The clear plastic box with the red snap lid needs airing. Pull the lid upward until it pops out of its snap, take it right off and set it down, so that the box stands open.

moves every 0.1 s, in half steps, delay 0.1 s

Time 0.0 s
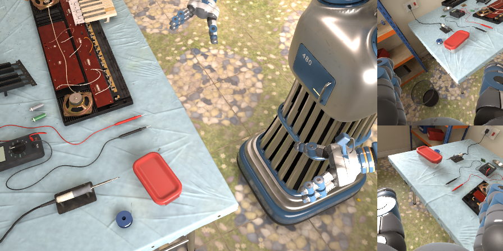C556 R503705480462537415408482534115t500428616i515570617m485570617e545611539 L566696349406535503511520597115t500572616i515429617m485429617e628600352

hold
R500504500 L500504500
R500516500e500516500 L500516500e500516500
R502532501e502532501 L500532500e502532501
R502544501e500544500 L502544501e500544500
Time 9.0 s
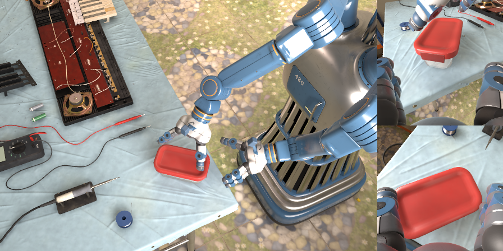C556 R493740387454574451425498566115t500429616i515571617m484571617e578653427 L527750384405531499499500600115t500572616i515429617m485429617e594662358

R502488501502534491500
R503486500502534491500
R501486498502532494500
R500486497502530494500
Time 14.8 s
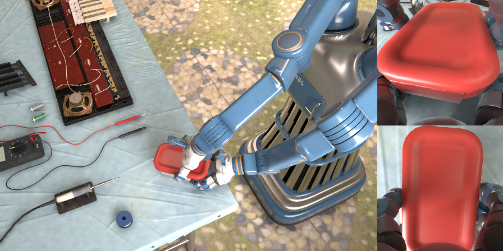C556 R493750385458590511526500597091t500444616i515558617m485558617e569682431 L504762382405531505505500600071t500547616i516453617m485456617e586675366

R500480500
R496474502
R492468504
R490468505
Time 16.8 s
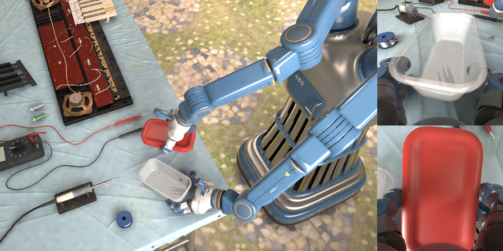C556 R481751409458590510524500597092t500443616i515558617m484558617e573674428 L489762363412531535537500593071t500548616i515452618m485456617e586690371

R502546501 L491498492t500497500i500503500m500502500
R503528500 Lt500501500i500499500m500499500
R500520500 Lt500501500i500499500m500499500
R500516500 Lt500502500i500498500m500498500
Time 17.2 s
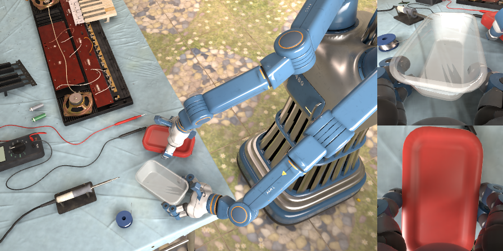C556 R482760409458590510524500597092t500443616i515558617m484558617e571681430 L487762362413531538540500592074t500550616i516451618m484455617e586698374

R502508501 Lt500502500i500498500m500497500
Lt500505500i500494500m500492500
Lt500511500i500489500m500485500
Lt500515500i500485500m500483500
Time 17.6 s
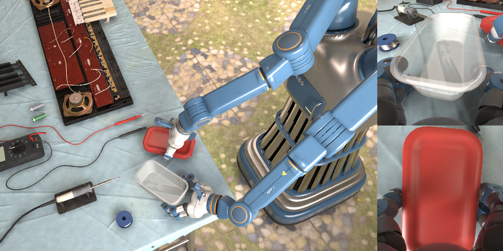C556 R482762409458590510524500597092t500443616i515558617m484558617e570682431 L487762362413531538540500592081t500553616i516447618m485450617e586698374

Lt500513500
Lm500491499
Lm500496500
R500500500t500509501i501492501m500491501 Lt500498500i500501500m500502500
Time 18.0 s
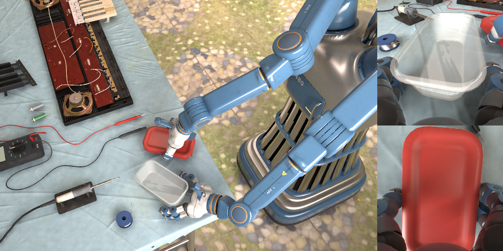C556 R482762409458590510524500597092t500443616i515558617m484558617e570682431 L487762362413531538540500592110t500567616i516434618m485435617e586698374

Rt500503501i500497501m500497501 Lt500499500i499500500m500502500
Rt500499500i500501500m500501500 Lt500496502i500503501m500504501
Rt500499500i500501500m500501500 Lt500498500i500503500m500501500
Rt500498500i500502500m500502500 Lt500497501i500502501m500502501
Rt500498500i500502500m500502500 Lt500494501i500504501m500505501
Rt500494500i500505500m500505500 Lt500501499i500499499m500499499
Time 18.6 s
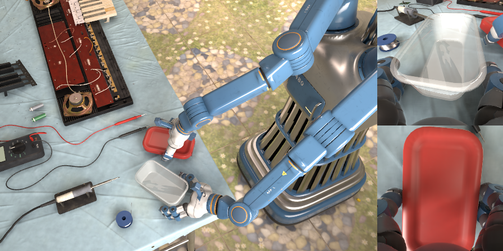C556 R481762409458590510524500597097t500441616i515561617m484560617e570682431 L487762362413531538540500592103t500563617i515437618m485438618e586698374

Rt500492500i500507500m500506500 Lt500499500i500501500m500501500
Ri500504500m500504500 Lt500502499i500498499m500498499
Rt500497500i500501500 Lt500500499i500499500m500501500
R500496500 L503498500t500498500i500501500m500503500
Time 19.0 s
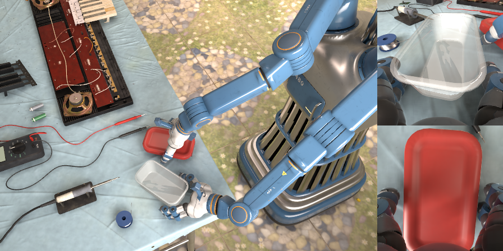C556 R482762409458590510524500597111t500433616i515567617m484566617e570682431 L487762362413531538540500592102t500563617i515438618m485439618e586698374

R500484500 L511496496t500499500i500501500m500501500
R500468500 L522494490t500503500i500499500m500497500
R503446500 L536494486t500506499i500496499m500494499
R507430498 L548490480
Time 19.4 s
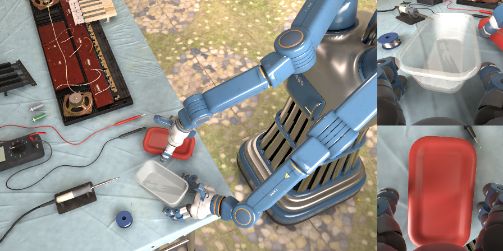C556 R481757409458590510524500597110t500433616i515566617m484566617e571680430 L490761360413531538540500592103t500563616i515437618m485439618e587694372

R514420499 L566480478m500496500
R518416497 L583470479
R524422494 L585456483t500501500
R526434494 L576448491
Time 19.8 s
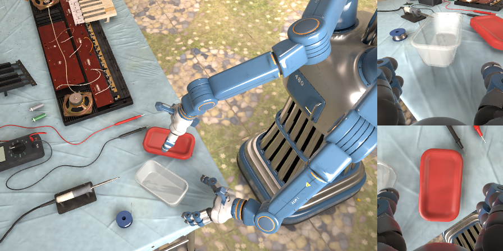C556 R484739408458590510524500597110t500433616i515566617m484566617e576667426 L506756355412531537539500592111t500567616i515434617m485434617e592680361

R521450497 L555452497
R514466499 L534464500
R508484499 L516480500
L504494501
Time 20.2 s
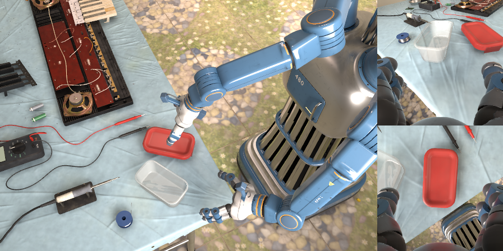C556 R489729407458590510524500597110t500433616i515566617m484566617e582658424 L517747355412531537539500592111t500568616i515434617m485434618e598664355

R500498500
hold
hold
hold
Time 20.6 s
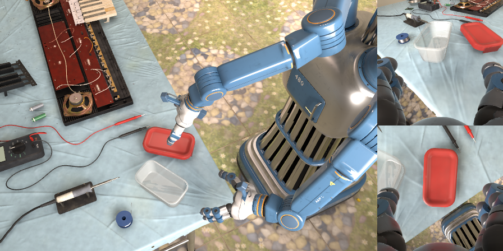C556 R489729407458590510524500597110t500433616i515566617m484566617e582658424 L517747355413531538540500592111t500568616i515434617m485434618e598664355

hold
hold
hold
hold
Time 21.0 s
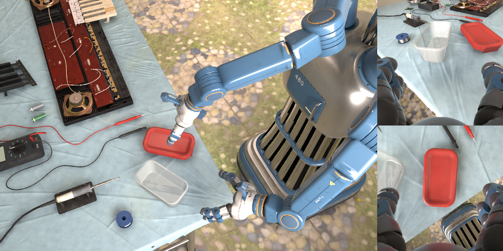C556 R489729407458590510524500597110t500433616i515566617m484566617e582658424 L517747355413531538540500592111t500568616i515434617m485434618e598664355

hold
hold
hold
hold
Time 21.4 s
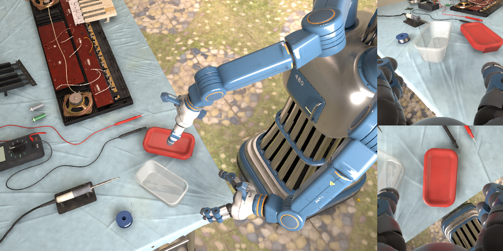C556 R489729407458590510524500597110t500433616i515566617m484566617e582658424 L517747355413531538540500592111t500568616i515434617m485434618e598664355

done
